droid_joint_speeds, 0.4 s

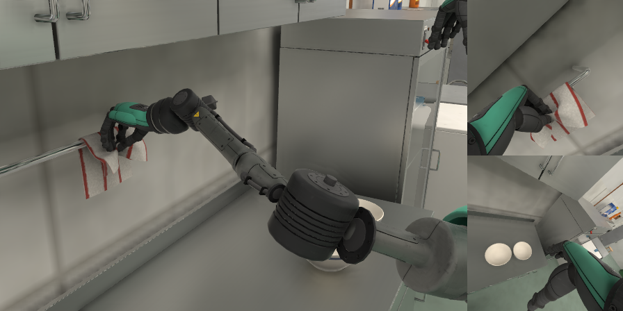R joints 159 1 -92 46 -71 105 -133, 430 30 1426, 0 0 -100, 100 0 0, 96, tips 15 -12 123, 21 106 124, 4 106 125, -13 107 122, -28 104 102. L joints 14 113 -1 76 64 -42 49, 522 721 1239, 40 40 -82, -59 -57 -57, 0, tips 14 -42 124, 22 -53 126, 3 -52 126, -12 -47 122, -28 -49 109. Torso joints 233. Camera -458 731 1548, 91 -24 -33, -25 -97 0

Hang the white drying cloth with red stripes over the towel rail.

[0.00, 0.01, 0.00, 0.01, 0.00, 0.00, 0.00, 0.00, 0.000, 0.000, 0.000, 0.000, 0.000, 0.000, 0.000, 0.000, 0.000, 0.000, 0.000, 0.000, 0.000, 0.000, 0.000, 0.16, -0.07, -0.14, 0.13, -0.16, -0.03, 0.11, 1.00, 0.000, 0.000, 0.000, 0.000, 0.000, 0.000, 0.000, 0.000, 0.000, 0.000, 0.000, 0.000, 0.000, 0.000, 0.000, 0.000]
